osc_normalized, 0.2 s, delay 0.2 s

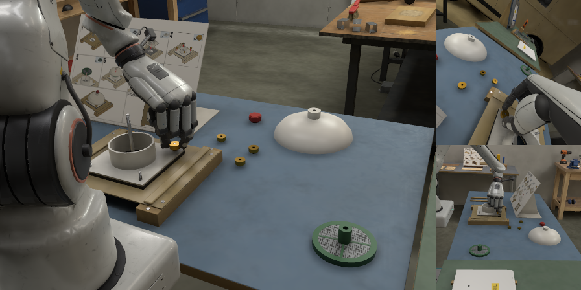R 499 105 71, 0 1 -100, -7 -100 -1, 4, tips 13 48 177, 30 83 179, 9 63 99, -14 58 88, -30 57 80. Base. Camera -228 -405 526, 77 43 -47, 46 -89 -4

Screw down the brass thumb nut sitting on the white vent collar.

[0.000, 0.000, 0.000, 0.000, 0.000, 0.000, 1.00, 0.000, -0.044, 0.009, -0.010, 0.044, 0.012, 0.000, 0.000, 0.000, 0.000, 0.000, 0.000, 0.000, 0.000, 0.000, 0.000, 0.000, 0.000]
